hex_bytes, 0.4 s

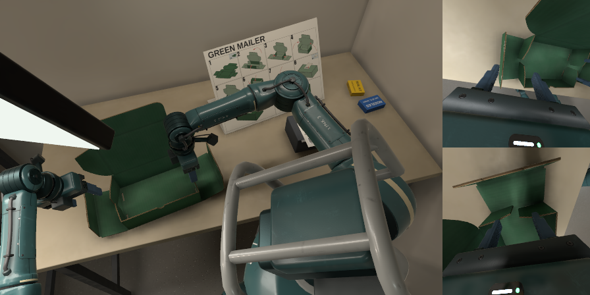R -148 771 465, -1 100 1, 38 2 -92, 65. L -419 706 348, 14 95 27, 93 -22 29, 69. Base. Camera 857, -5 82 57, 100 7 0

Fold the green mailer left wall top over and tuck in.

8008008008008008006747F36FD8E562062C7401E4800800800
